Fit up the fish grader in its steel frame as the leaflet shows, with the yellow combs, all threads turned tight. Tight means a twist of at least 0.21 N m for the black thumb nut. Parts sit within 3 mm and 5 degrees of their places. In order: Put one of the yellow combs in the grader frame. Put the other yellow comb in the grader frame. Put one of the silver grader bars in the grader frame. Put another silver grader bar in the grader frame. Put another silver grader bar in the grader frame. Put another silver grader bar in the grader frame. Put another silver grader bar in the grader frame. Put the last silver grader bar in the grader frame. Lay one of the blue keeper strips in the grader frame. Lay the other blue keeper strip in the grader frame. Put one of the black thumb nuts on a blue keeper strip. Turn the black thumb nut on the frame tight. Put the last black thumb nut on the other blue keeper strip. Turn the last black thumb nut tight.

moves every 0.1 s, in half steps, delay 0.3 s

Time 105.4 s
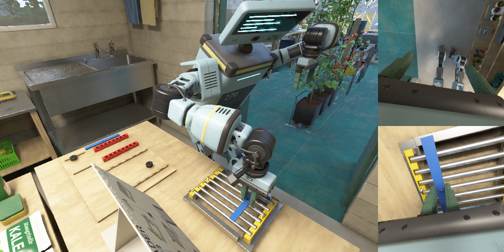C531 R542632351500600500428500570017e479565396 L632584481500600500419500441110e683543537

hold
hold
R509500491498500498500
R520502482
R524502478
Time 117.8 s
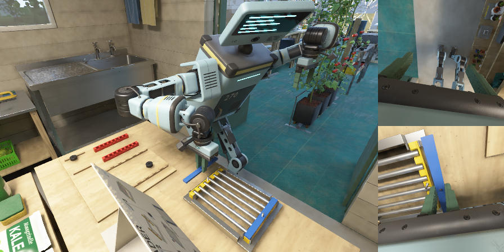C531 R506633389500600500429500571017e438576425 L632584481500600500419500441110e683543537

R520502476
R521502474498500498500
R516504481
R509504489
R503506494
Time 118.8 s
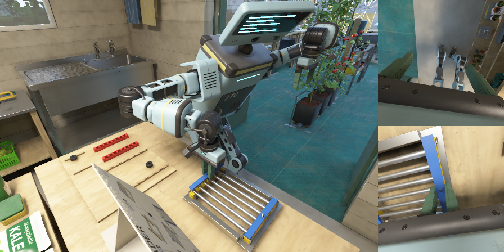C531 R512635383501600499429501571017e443575419 L632584481500600500419500441110e683543537

R500516500
R500516500
R500512500
R500510500
R500508500
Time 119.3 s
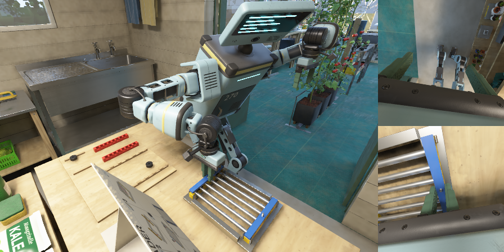C531 R512638382501600499429501571017e443575418 L632584481500600500419500441110e683543537

hold
R500502500
hold
hold
R500500500502500500510
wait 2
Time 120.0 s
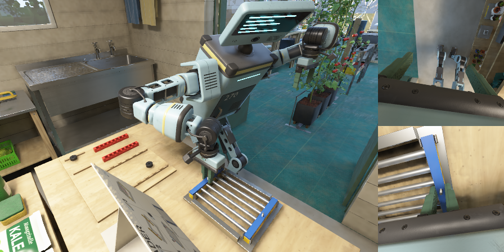C531 R512641382501600499429501571017e443575418 L632584481500600500419500441110e683543537

hold
R500490500
R500474500
R496456502500496500517
R487442505498490500500
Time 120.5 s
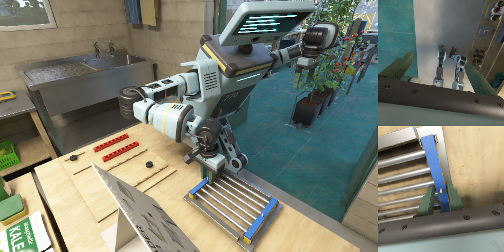C531 R512640382501600500429501571027e443575418 L632584481500600500419500441110e683543537

R464448517500478500500
R435472532500460500500
R412490542500446500500
R401496547500438500500
R397500548500434500500e449538612
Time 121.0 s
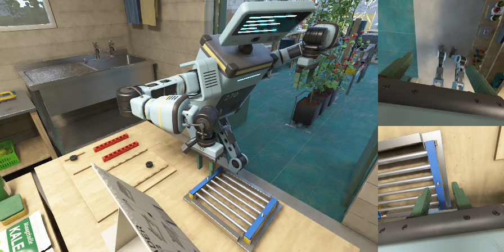C531 R508629384501600500424501564044e440575422 L632584481500600500419500441110e683543537

R395504550500432502500e461532613
R401506549500434502500e471530610
R405510545502438502500e480526603
R414510540500444502500e489518593
R424510533500452500500e494510580
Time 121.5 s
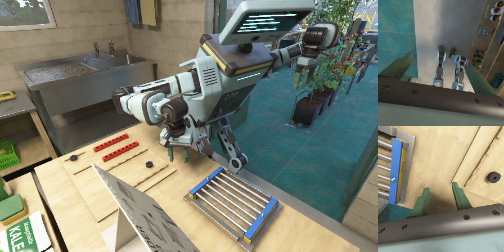C531 R478628398501600500400501506044e424587456 L632584481500600500419500441110e683543538

R437510530500460500500
R445512525500468502500
R456510520500478502500
R466508515500488500500
R477504510
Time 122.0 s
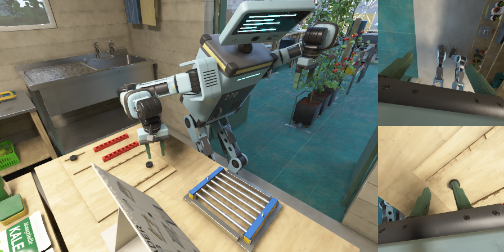C531 R457631408501600500408500462044e423591478 L632584481500600500419500441110e683543537

hold
hold
hold
hold
R500518498
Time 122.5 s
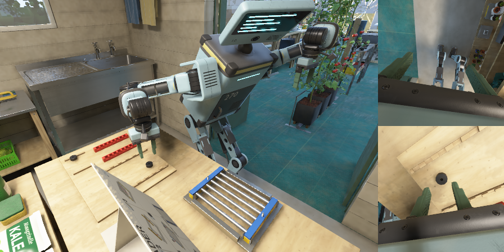C531 R451632411500600500411500455044e423591483 L632584481500600500419500441110e683543537

R498534496
R498542498
R500544500
R500540500
R500532500
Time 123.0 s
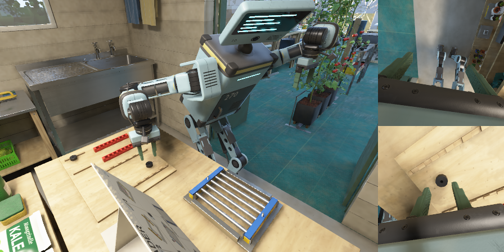C531 R450636411500600500411500455044e423592482 L632584481500600500419500441110e683543537

R500522500
R500516500
R500508500
hold
hold
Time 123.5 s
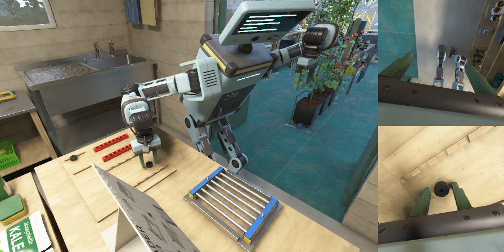C531 R450646411500600500411500455044e424594483 L632584481500600500419500441110e683543537

R500500500500500500474
hold
hold
hold
hold
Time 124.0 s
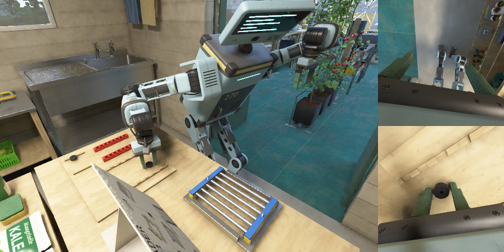C531 R450647411500600500411500455031e424594483 L632584481500600500419500441110e683543537

hold
R500480500
R500458500500498500500
R504442498500492500500
R509434493502484500500
R526434482502466500500
R543444472500450500500
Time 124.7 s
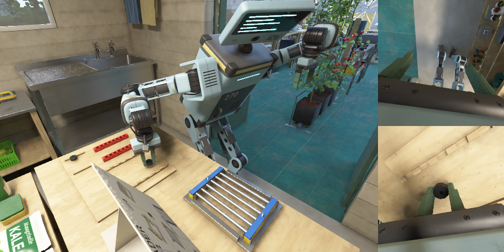C531 R450642411500600500411500454028e424593483 L632584481500600500419500441110e683543537

R554464465500442500500
R558484461500442500500
R560496460500442500500e503482430
R560500462500440500500e507478430
R560502462500440500500e511478429
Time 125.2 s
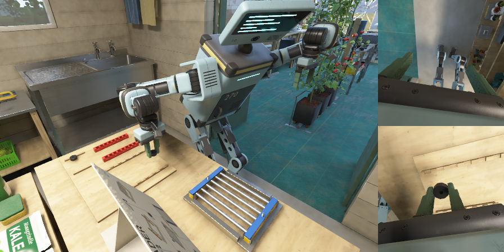C531 R459627405500600500433500426028e422589471 L632584481500600500419500441110e683543537

R560502462500442498500
R560500462500442498500
R558498461500442498500
R560500462500440500500
R560500460498440500500
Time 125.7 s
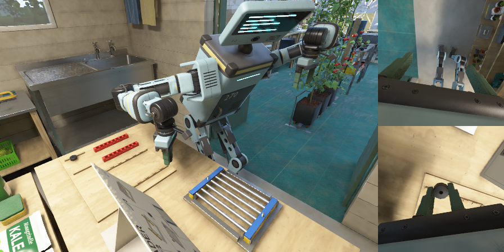C531 R477627393500600500489500401028e426583447 L632584481500600500419500441110e683543537

R560500460498440498500
R560500462500440498500
R560500462500442500500
R560500462500442500500
R560500460500440500500
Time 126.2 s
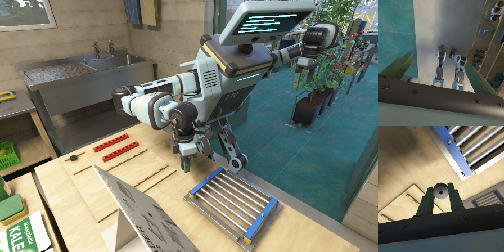C531 R492627383500600500539500408028e433579432 L632584481500600500419500441110e683543537

R558502459498440500500
R558502461498442498500
R560504462500442498500
R560506462500440500500
R560506460500440500500e558492457 Le500498500
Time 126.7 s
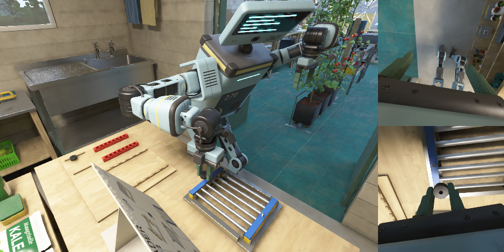C531 R511627371499600500586500448028e448571413 L632584481500600500419500441110e683543537

R558508461500442498500
R558510461500442498500
R560510462498442500500
R560512462498446500500
R554512463500456500500e563488474
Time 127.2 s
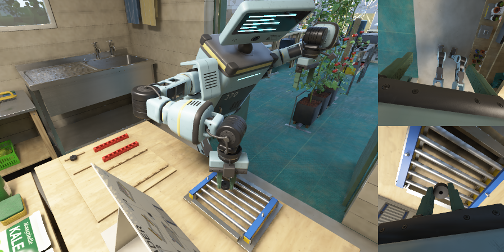C531 R527629361500600501600500502028e465568402 L632584481500600500419500441110e683543537

R545510468500468500500
R537508475498480500500
R528508483
R515502489500498498500
hold
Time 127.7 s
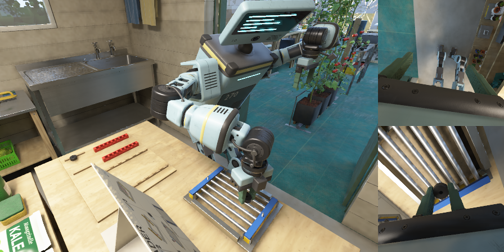C531 R541631352500600500592500540028e479566396 L632584481500600500419500441110e683543537

hold
hold
R509502491
R520502482498500500500
R526502478
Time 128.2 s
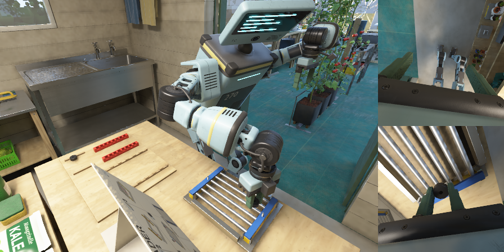C531 R545632349500600500590500544028e483566395 L632584481500600500419500441110e683543537

R524502480
R517502486
R509504491498500500500
R504506496
R502506498
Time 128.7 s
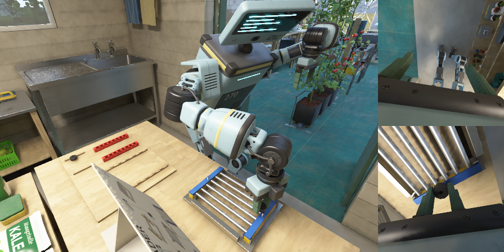C531 R550633345500600500590500544028e489567393 L632584481500600500419500441110e683543537

R500508500
R500510500
R500512500
R500512500
R500510500
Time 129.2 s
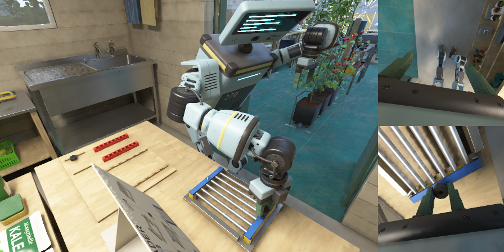C531 R551634344500600499590500544028e491567393 L632584481500600500419500441110e683543537

R500508500
hold
hold
R500502500500546500504
R500502500500594498500
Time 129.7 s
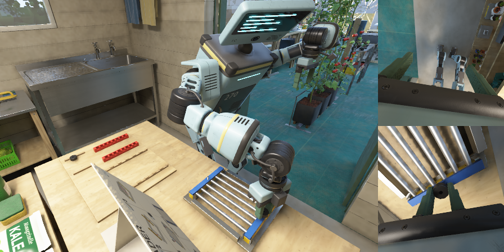C531 R551637344501600499590500544028e492568393 L632584481500600500419500441110e683543537

R500502500500612498500e498504500
R500502500500612500500
R500502500500610498500
R500502500500612498500
R500502500500612500500
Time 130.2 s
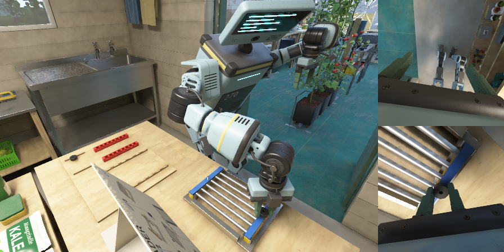C531 R551637344500600499598499480028e492568392 L632584481500600500419500441110e683543537

R500502500500612498500
R500502500500612498500e498502500
R500502500500612500500
R500502500500612500500
R500502500500612500500
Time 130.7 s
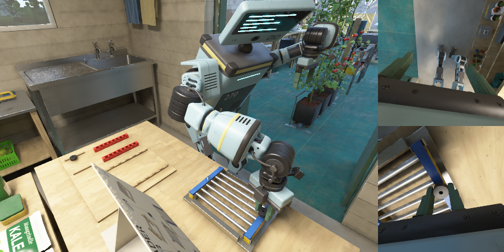C531 R551637344501600499532499405028e492567393 L632584481500600500419500441110e683543537

R500502500500612500500
R500502500498612500500e500498500
R500502500498610500500
R500502500500610498500
R500502500500612500500
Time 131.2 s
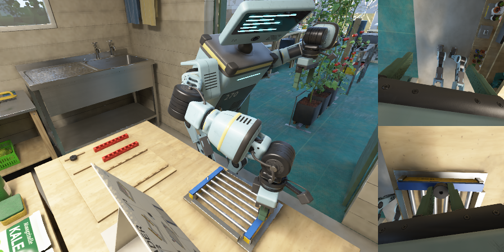C531 R551637344500600499441500419028e493565393 L632584481500600500419500441110e683543537

R500500500500608500500
R500500500500582498500
R500500500500554500500e500500500
R500500500500540500500
R500500500498536500500
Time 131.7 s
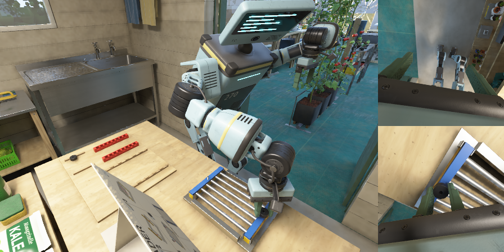C531 R551637344501600499401501517028e494563393 L632584481500600500419500441110e683543537

R500500500498536500500
R500500500500542500500
R500500500500568500500
R500500500500594498500e498498500
R500500500500608498500
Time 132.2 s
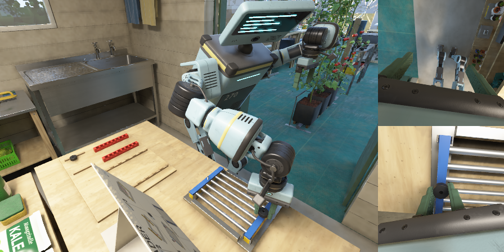C531 R551637344500600499415501553028e494563393 L632584481500600500419500441110e683543537

R500500500498612500500
R500500500498612500500
R500500500500604498500
R498500500500564500500e498502500
R498500500498524500500
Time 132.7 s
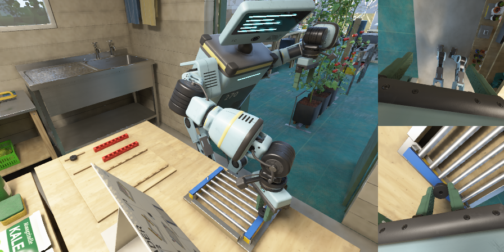C531 R551637344500600499480501598028e495562393 L632584481500600500419500441110e683543537

hold
hold
R500500500500450500510
R500500500500402500500
R500500500500384500500
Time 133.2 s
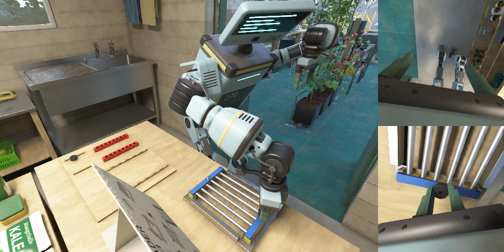C531 R551637344501600499530501595028e494561393 L632584481500600500419500441110e683543537

R500500500500384500500
R500500498498386500500
R500500498498384500500
R500500500500384502500
R500500500500384502500e498512500 Le500498500
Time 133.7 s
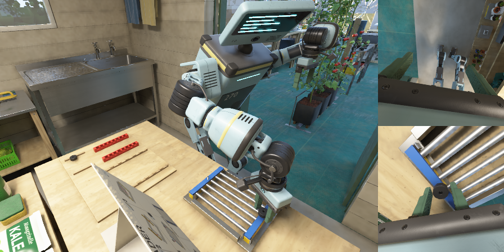C531 R551637344501600499443501582038e494563393 L632584481500600500419500441110e683543537

R502500500500382500500
R500502500500382500500
R500502500500384502500
R500500500500384502500
R500498500500386500500
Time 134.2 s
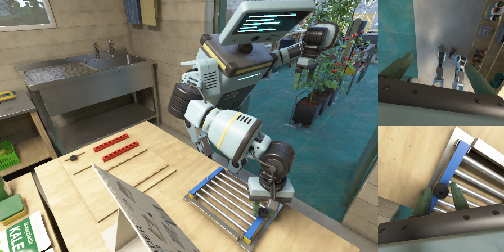C531 R551637344501600499401501487038e493565393 L632584481500600500419500441110e683543537

R500500500502384500500e498510500
R500500500500384502500
R500500500500384500500
R500500500500386500500
R500502500500384500500e498508500
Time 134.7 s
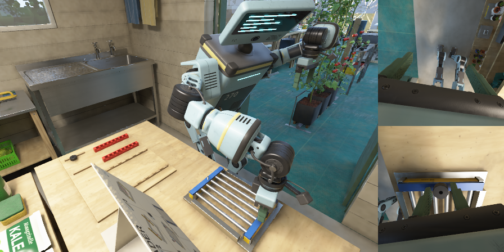C531 R551637344501600499456500410038e493566393 L632584481500600500419500441110e683543537

R500500500500382500500
R500500500500384502500
R500498500500384502500
R500500500500384500500e498506500
R500500500500384500500
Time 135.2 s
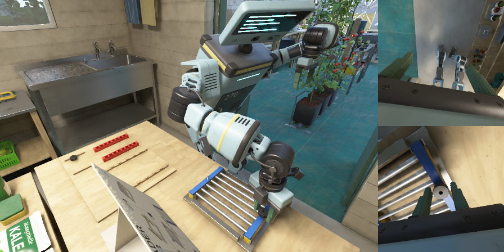C531 R551637344501600499560499420038e492567393 L632584481500600500419500441110e683543537

R500500500500384500500
R502500500500384500500e498510500
R500500500500394500500
R500500500500434500500
R500500500500476500500
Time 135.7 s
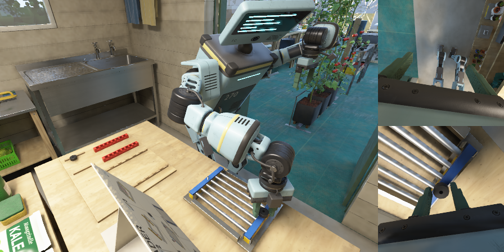C531 R551637344501600499596500527038e492569392 L632584481500600500419500441110e683543537

R500500500500496500500
hold
R500500500500508500486
R500500500500548500500e504486500
R500500500500592500500
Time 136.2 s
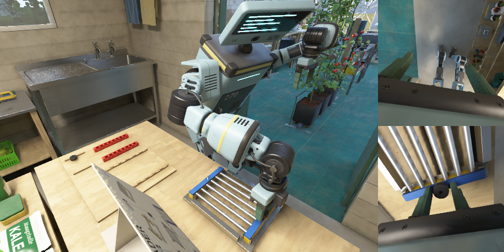C531 R551637344501600499578500563038e492569392 L632584481500600500419500441110e683543537

R500500500500612500500
R500500500500616500500
R500500500500616500493
R500500500500618500504
R500500500500618500500
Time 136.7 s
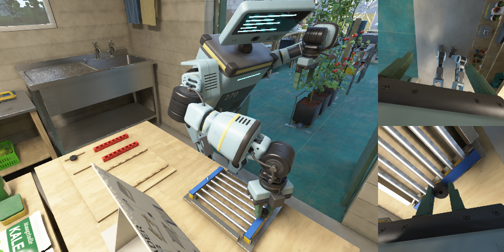C531 R551637344501600499600499500029e493566393 L632584481500600500419500441110e683543537

R500500500500610500500
R500500500498584500500e500498500
R500500500498556500500
R500500500500542498500
R500500500500538500500
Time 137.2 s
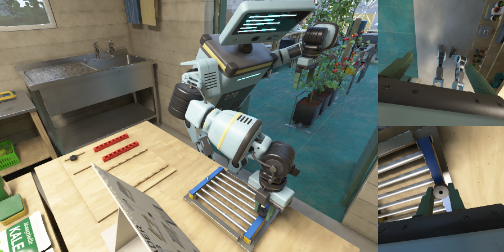C531 R551637344500600499556499417029e493564393 L632584481500600500419500441110e683543537

R500500500500538500500
R500500500500544500500
R500500500500570500500
R500500500500598500500
R500500500500612500500e500498500
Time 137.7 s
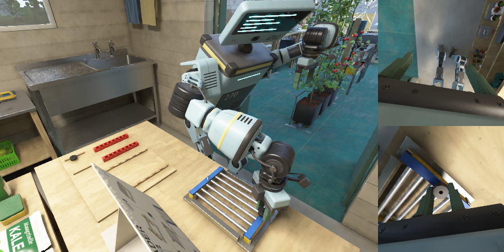C531 R551637344501600499515499401029e493564393 L632584481500600500419500441110e683543537

R500500500498616500500
R500500500498618500500
R500500500500618500500
R500500500500616500500
R500500500500614500500e502496500
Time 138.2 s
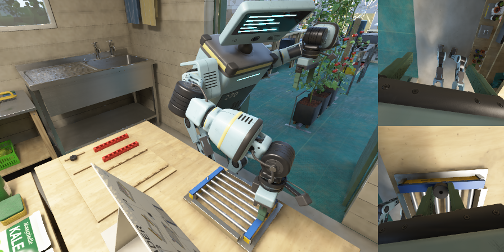C531 R551637344501600499433500425029e494563393 L632584481500600500419500441110e683543537

R498500500500612500500e498502500
R498500500500608500500
R498500500500610500500
R498500500498612500500
R498500500500590500500
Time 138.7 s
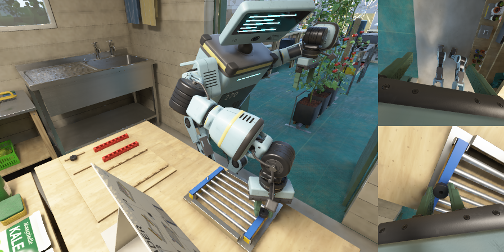C531 R551637344501600499406501534029e495561393 L632584481500600500419500441110e683543537

R498500500500560500500e498502500
R498500500500544500500
R498500500500538500500
R498500500500538500500
R498500500500540500500
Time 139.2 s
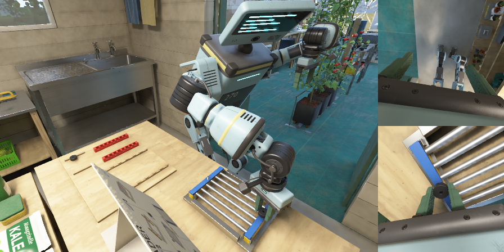C531 R551637344501600499455501589029e495559393 L632584481500600500419500441110e683543537

R498500500500564500500
R498500500500592500500
R498500500500572500500
R498500500500530500500
hold
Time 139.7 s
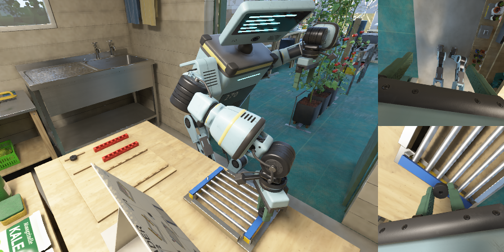C531 R551637344501600499507501600029e496558393 L632584481500600500419500441110e683543537

hold
R498500500500452500510
R498500500500404500509
R498500500500386500500
R500500500500384500500
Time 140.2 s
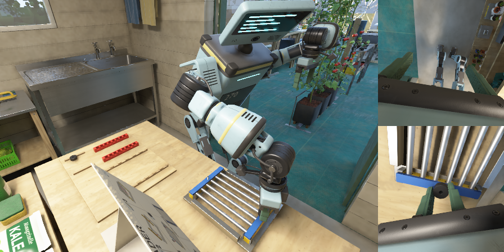C531 R551637344501600499530500595029e497557393 L632584481500600500419500441110e683543537

R502498500500384500500
R502500500500384500500
R500500500500384500500
R500500500500384500500
R502500500500384500500e492514499
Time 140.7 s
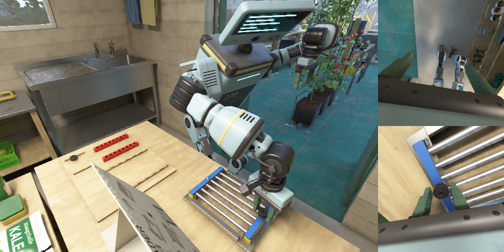C531 R551637344501600499428501569038e495560393 L632584481500600500419500441110e683543537

R500500500500384500500
R498500500500386500500
R500500500500384500500
R502502500500384502500
R502500500500386502500
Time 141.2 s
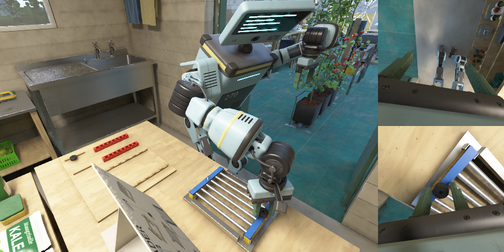C531 R551637344501600499402501478038e494563393 L632584481500600500419500441110e683543537

R500500500500384500500
R498500500500384500500
R500500500500384500500e494512501
R502498500500384500500
R500500500500386500500
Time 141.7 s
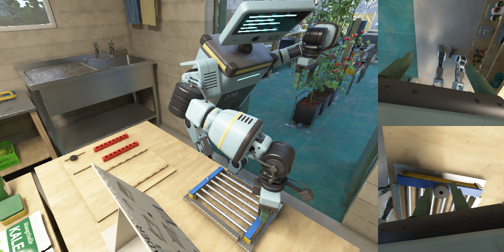C531 R551637344501600499484499401038e493564393 L632584481500600500419500441110e683543537

R500500500500384500500
R500500500500384500500
R500500500500384500500
R498500500500384500500
R500500500500386500500e494510501
